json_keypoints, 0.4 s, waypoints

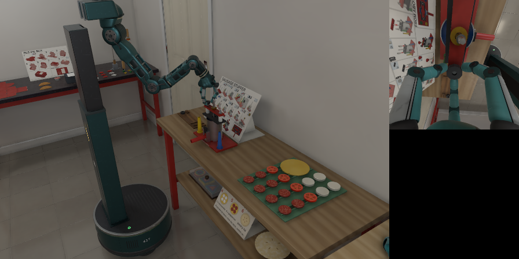R 478 -285 226, 0 0 -100, -92 40 -1, 32, tips 0 -24 152, 22 13 151, -21 12 152. Base. Camera -345 -1714 906, 40 79 -46, 88 -48 -5
{"arm": {"points": [477.1, -284.5, 346.2, 501.7, -295.3, 226.3, 453.5, -274.5, 226.0], "thumb": [0.0, -24.2, 151.8], "index": [22.3, 12.9, 151.4], "middle": [-20.6, 11.9, 151.9]}, "base": [0.0, 0.0, 0.000]}

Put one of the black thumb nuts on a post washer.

{"arm": {"points": [477.5, -286.4, 360.9, 502.5, -296.8, 240.9, 453.4, -275.2, 240.8], "thumb": [0.0, -25.6, 151.7], "index": [21.5, 12.4, 151.2], "middle": [-22.6, 12.9, 151.9]}}
